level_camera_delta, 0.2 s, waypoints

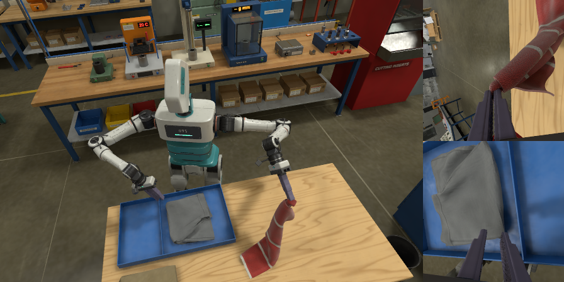R -348 1246 811, 42 91 -3, -90 42 10, 24. L 313 1017 647, 31 59 -75, -19 81 55, 4. Base. Camera 1386, -3 70 71, 100 4 0

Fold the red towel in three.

R500500500 L506470520495498497501 B500500500
